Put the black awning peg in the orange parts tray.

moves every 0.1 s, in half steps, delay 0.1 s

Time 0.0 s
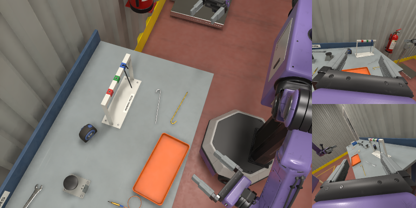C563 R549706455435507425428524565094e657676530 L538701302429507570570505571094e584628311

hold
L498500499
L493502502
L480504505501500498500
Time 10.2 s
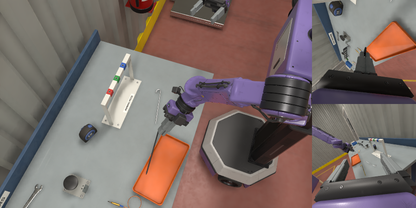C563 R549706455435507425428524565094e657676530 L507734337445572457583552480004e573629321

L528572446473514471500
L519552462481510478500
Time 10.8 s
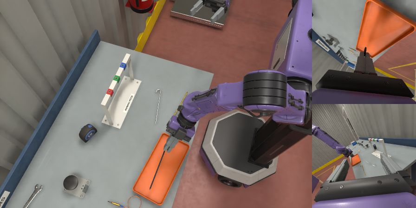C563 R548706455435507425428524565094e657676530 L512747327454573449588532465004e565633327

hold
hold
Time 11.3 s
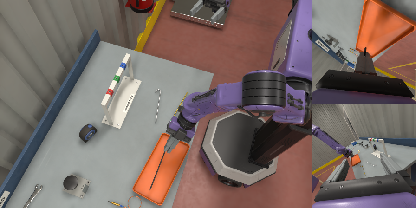C563 R549706455435507425428524565094e657676530 L512748327454573449588531465004e564633327

L499580504
L499572502
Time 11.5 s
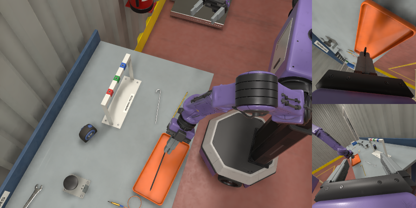C563 R549706455435507425428524565094e657676530 L512753327454572449588531465004e560637328

L501556502
L502542501
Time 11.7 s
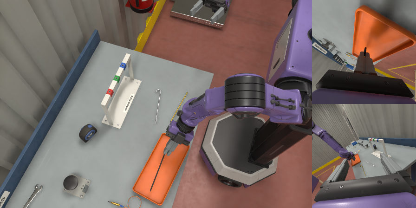C563 R548706455435507425428524565094e657676530 L512759327454573449588532465004e555641329

L502532501
L502522501
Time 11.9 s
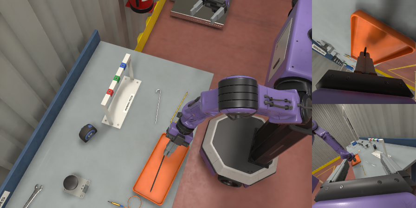C563 R548706455435507425428524565094e657676530 L512764327454573450588532465004e551645330

hold
hold
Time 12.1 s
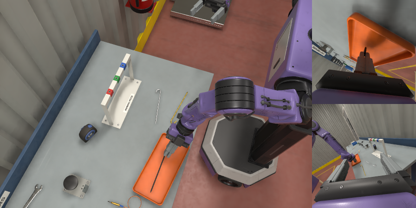C563 R549706455435507425428524565094e657676530 L512765327454573450588532465004e551646330

hold
hold
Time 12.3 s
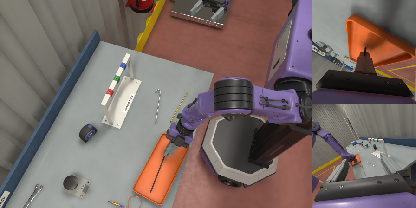C563 R548706455435507425428524565094e657676530 L512766327454573450588532465004e550646331

L500500500502500501515
L500500500502500501514
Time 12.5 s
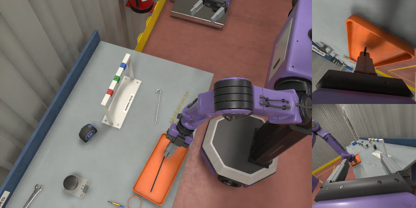C563 R549706455435507425428524565094e657676530 L512766327453573450588532465006e550646331

hold
hold
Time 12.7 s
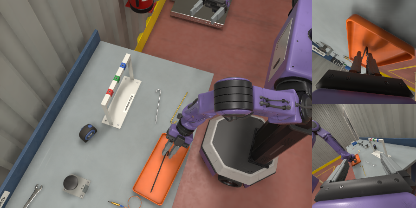C563 R549706455435507425428524565094e657676530 L512766327453573450588532465018e550646330

L500496500
L501478502
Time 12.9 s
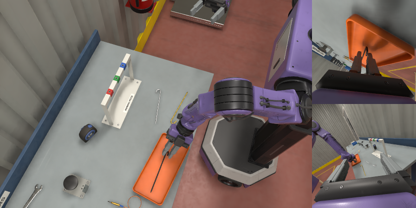C563 R549706455435507425428524565094e657676530 L512766327453573450588532465018e551646330

L505456506498500499518
L512434510
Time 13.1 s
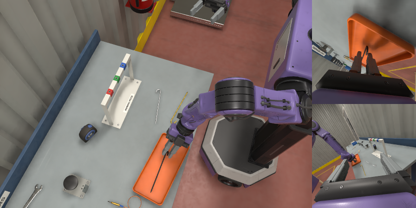C563 R548706455435507425428524565094e657676530 L512764328453573450588532465018e551646330

L516416515500500500540
L522400523500500500529
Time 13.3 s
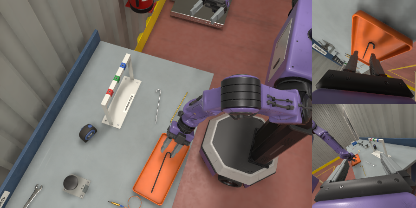C563 R548706455435507425428524565094e657676530 L513759328453573450588532465050e554642330

L525394528500500500531
L524406526
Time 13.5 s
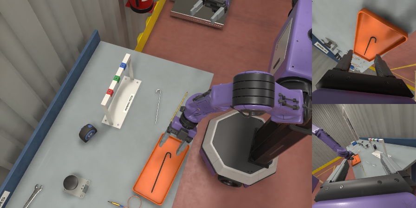C563 R548706455435507425428524565094e657676530 L515751330453573450588532465079e560636329

L521426521
L513454512
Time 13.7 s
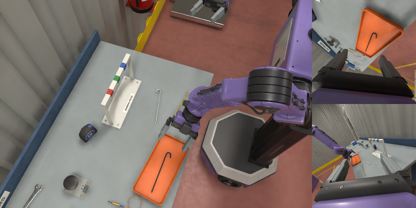C563 R549706455435507425428524565094e657676530 L517743332453573450588532465093e567631328

hold
hold
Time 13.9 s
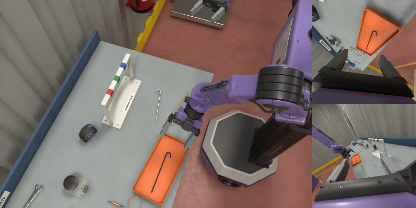C563 R549706455435507425428524565094e657676530 L518740333453573450588532465093e571628327

hold
hold
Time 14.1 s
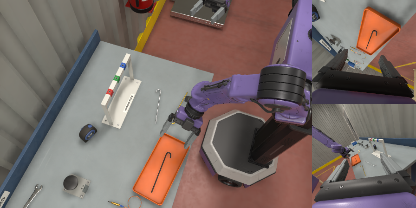C563 R549706455435507425428524565094e657676530 L518739334453573450588532465093e572628327

hold
hold
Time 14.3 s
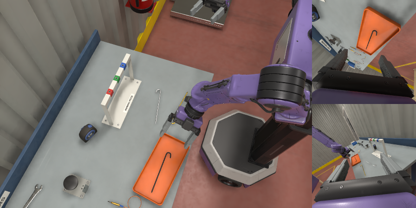C563 R548706455435507425428524565094e657676530 L518739334453573450588532465093e572628327

hold
hold
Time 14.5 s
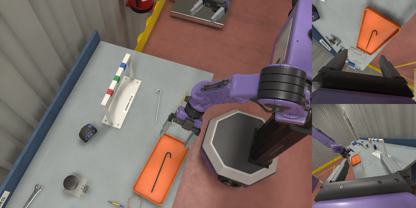C563 R549706455435507425428524565094e657676530 L518739334453573450588532465093e572628327

hold
hold
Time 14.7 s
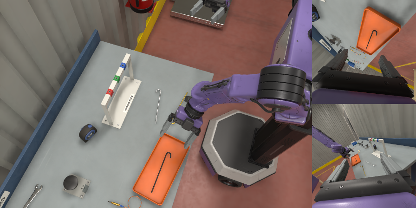C563 R549706455435507425428524565094e657676530 L518739334453573450588532465093e572628327

done
